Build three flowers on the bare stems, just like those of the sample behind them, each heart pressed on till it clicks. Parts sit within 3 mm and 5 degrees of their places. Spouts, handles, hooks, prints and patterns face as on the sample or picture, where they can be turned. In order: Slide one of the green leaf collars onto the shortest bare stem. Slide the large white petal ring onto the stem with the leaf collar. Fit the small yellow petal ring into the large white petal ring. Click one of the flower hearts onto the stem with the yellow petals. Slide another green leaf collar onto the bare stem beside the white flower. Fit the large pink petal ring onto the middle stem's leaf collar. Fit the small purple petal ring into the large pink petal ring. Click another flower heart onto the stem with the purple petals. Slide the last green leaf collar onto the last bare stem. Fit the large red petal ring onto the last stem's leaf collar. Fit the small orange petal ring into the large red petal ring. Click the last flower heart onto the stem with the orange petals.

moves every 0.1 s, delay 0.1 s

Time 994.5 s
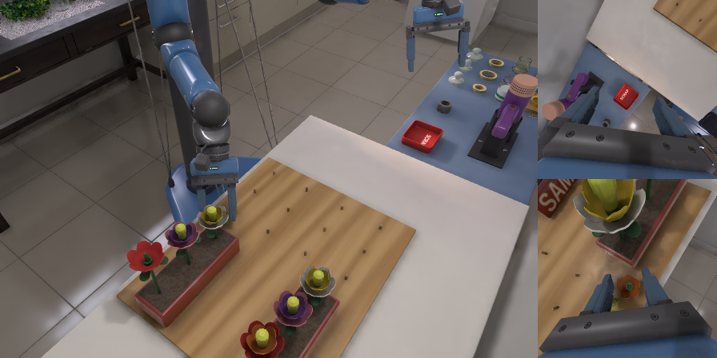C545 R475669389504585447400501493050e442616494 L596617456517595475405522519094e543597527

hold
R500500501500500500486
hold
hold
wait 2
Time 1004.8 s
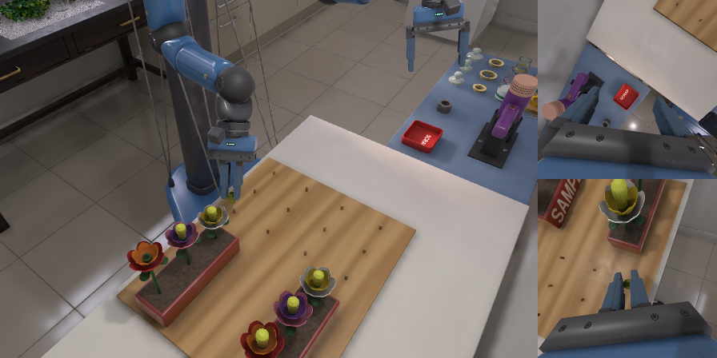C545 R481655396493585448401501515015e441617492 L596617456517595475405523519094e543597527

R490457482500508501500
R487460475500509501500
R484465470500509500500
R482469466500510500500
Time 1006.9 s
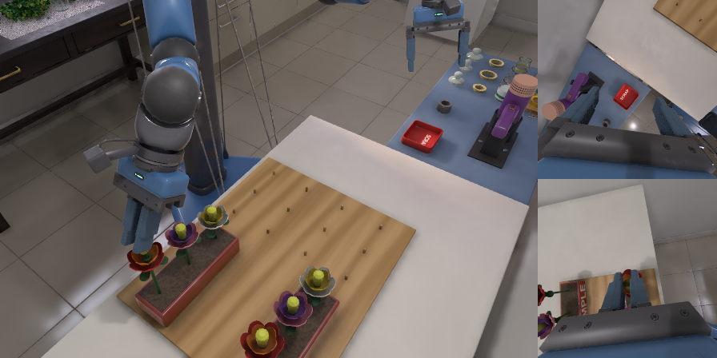C545 R451625341470585457419500558015e455604439 L596617456517595475405522519094e543597527

hold
R500501501
R500503501500500501500
R500506500
R500507500
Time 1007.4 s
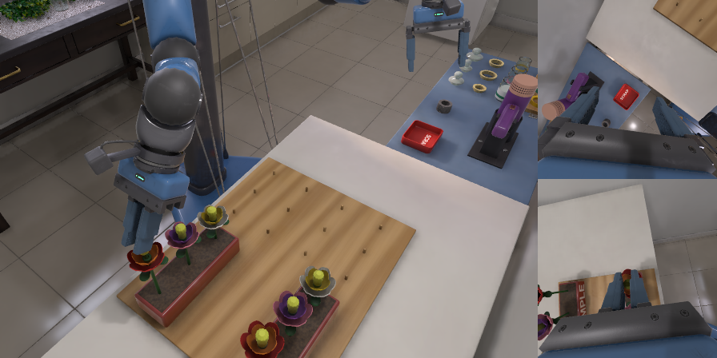C545 R451627341469585457418500558015e455604440 L596617456517595475405522519094e543597527

R500507500
R500506500
R500505500
R500505500
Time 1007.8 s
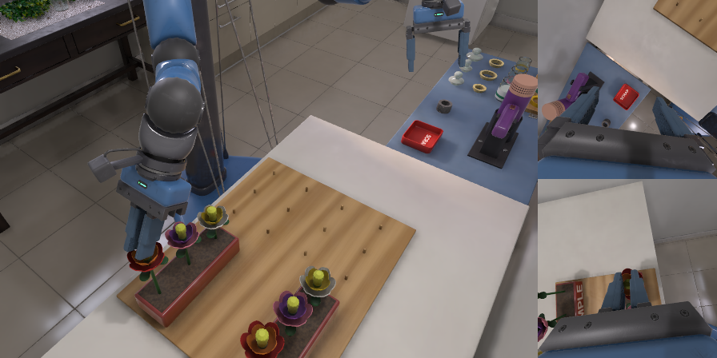C545 R451629341469585457419500558015e454605441 L596617456517595475405522519094e543597527

R500506500
R500508500
hold
hold
R499504500
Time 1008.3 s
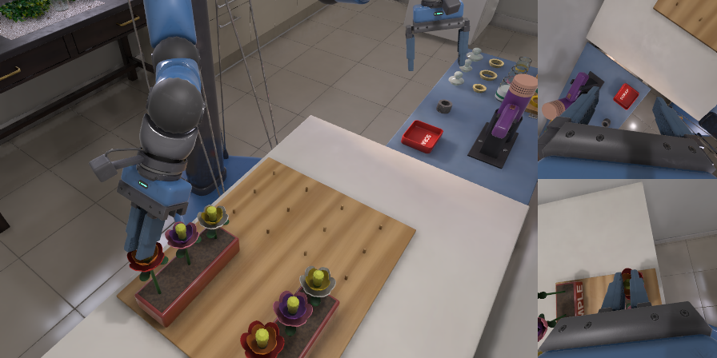C545 R451630341469584456419500558015e454605441 L596617456517595475405523519094e543597527

R499502500
R500501500
hold
hold
R500501500500500500510
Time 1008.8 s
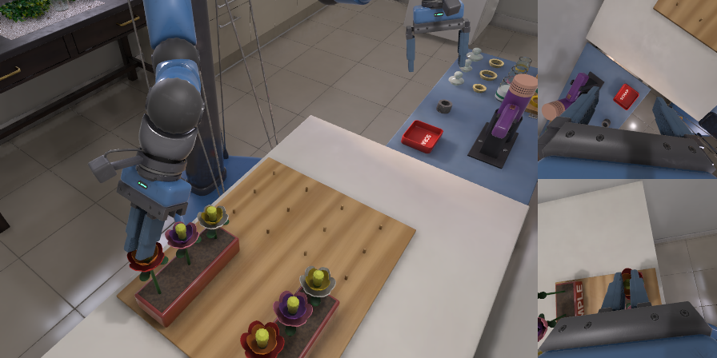C545 R451630341469585457419500558015e454605441 L595617456517595475405522519094e543597527

R500501500500500500507
hold
hold
R499498500
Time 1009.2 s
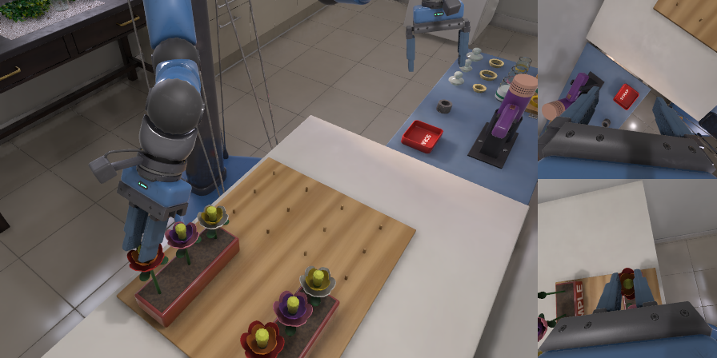C545 R451630341469585457419500558025e454605441 L596617456517595475405522519094e543597527

R499491500
R499482499500500500535
R495474493499500501500
R489470486497500502500
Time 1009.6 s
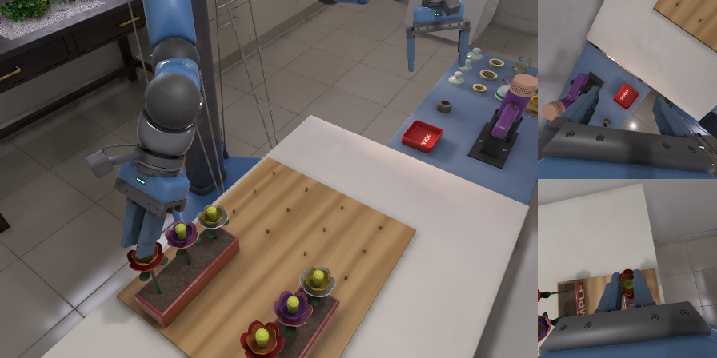C545 R451625340469585457419500558023e455603438 L596617456517595475405523519094e543597527

R483473477496500503500
R479477471495500504500
R477483468494500504500
R478490469495500503500
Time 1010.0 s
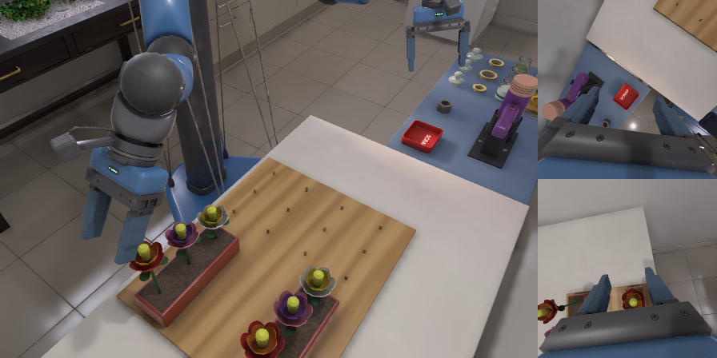C545 R443613329465580451419500558060e453598430 L596617456517595475405522519094e543597527

R484499478497500502500
R491506488498500501500
R496506495
hold
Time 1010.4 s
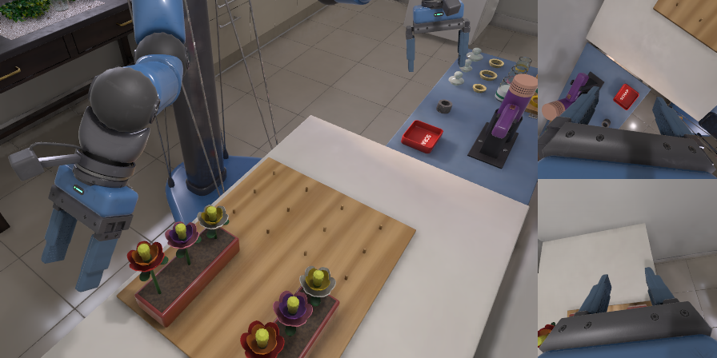C545 R436614321463577448419500558060e451595426 L595617456517595475405523519094e543597527

hold
hold
hold
hold
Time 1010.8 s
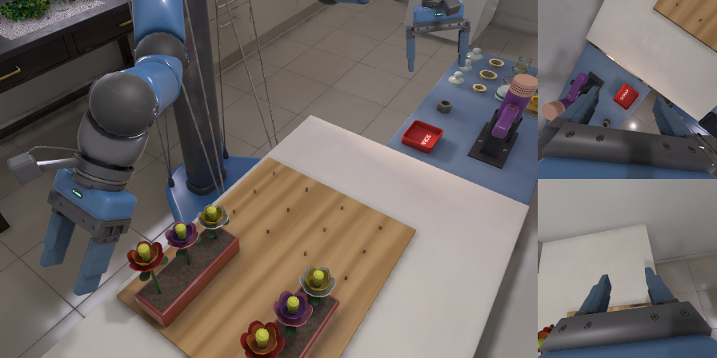C545 R437614321463577448419500558060e451595426 L596617456517595475405522519094e543597527

hold
hold
hold
hold
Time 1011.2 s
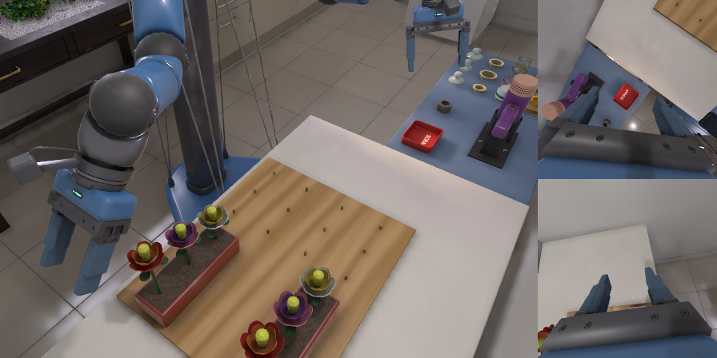C545 R437614321463577448419500558060e451595426 L596617456517595475405522519094e543597527

hold
hold
hold
hold
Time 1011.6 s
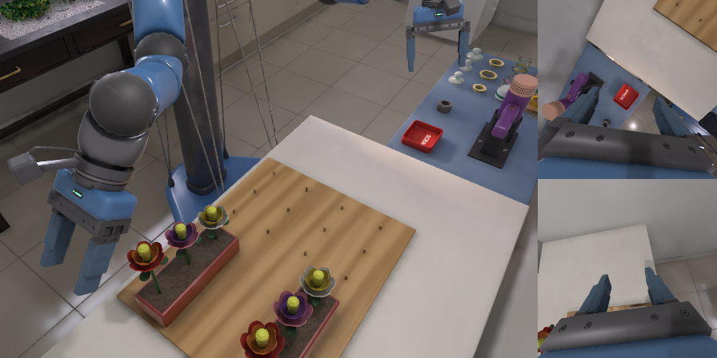C545 R437614321463577448419500558060e451595427 L596617456517595475405522519094e543597527

done
